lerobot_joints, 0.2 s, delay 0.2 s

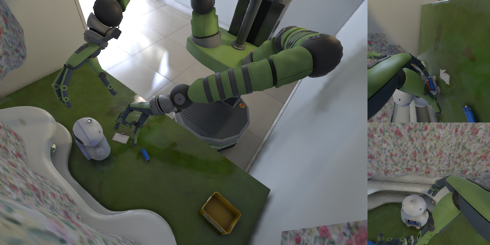R joints -15 36 -11 89 -60 5 79, 817 -126 196, 29 39 -87, 95 -26 19, 118, tips 15 -25 142, 23 108 144, 6 108 144. L joints 11 58 36 89 -98 6 -22, 801 -23 66, 75 -3 -66, 6 100 2, 53, tips 16 7 144, 15 -90 144, 6 -34 81. Torso joints 359. Camera 975 293 644, -50 -28 -82, -61 78 11
{"right_j1.pos": -15.3, "right_j2.pos": 36.4, "right_j3.pos": -10.7, "right_j4.pos": 89.3, "right_j5.pos": -59.8, "right_j6.pos": 5.2, "right_j7.pos": 79.4, "right_grip.pos": 100, "right_thumb_x.pos": 15.0, "right_thumb_y.pos": -25.5, "right_thumb_z.pos": 141.7, "right_index_x.pos": 23.2, "right_index_y.pos": 107.8, "right_index_z.pos": 143.9, "right_middle_x.pos": 6.1, "right_middle_y.pos": 107.8, "right_middle_z.pos": 143.7, "left_j1.pos": 10.6, "left_j2.pos": 58.3, "left_j3.pos": 35.9, "left_j4.pos": 89.1, "left_j5.pos": -98.4, "left_j6.pos": 5.7, "left_j7.pos": -22.2, "left_grip.pos": 45, "left_thumb_x.pos": 15.6, "left_thumb_y.pos": 6.5, "left_thumb_z.pos": 143.6, "left_index_x.pos": 15.1, "left_index_y.pos": -89.6, "left_index_z.pos": 143.5, "left_middle_x.pos": 6.2, "left_middle_y.pos": -33.9, "left_middle_z.pos": 81.1, "t1.pos": 358.6}

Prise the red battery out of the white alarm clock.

{"right_j1.pos": -16.4, "right_j2.pos": 41.5, "right_j3.pos": -12.6, "right_j4.pos": 82.2, "right_j5.pos": -57.0, "right_j6.pos": 3.3, "right_j7.pos": 82.3, "right_grip.pos": 100, "right_thumb_x.pos": 15.1, "right_thumb_y.pos": -26.3, "right_thumb_z.pos": 142.0, "right_index_x.pos": 23.2, "right_index_y.pos": 108.0, "right_index_z.pos": 143.8, "right_middle_x.pos": 6.2, "right_middle_y.pos": 108.4, "right_middle_z.pos": 143.7, "left_j1.pos": 24.9, "left_j2.pos": 69.8, "left_j3.pos": 54.0, "left_j4.pos": 92.2, "left_j5.pos": -127.9, "left_j6.pos": 7.2, "left_j7.pos": -21.1, "left_grip.pos": 45, "left_thumb_x.pos": 15.6, "left_thumb_y.pos": 7.9, "left_thumb_z.pos": 142.9, "left_index_x.pos": 15.2, "left_index_y.pos": -89.8, "left_index_z.pos": 143.5, "left_middle_x.pos": 6.2, "left_middle_y.pos": -33.9, "left_middle_z.pos": 81.2, "t1.pos": 358.2}
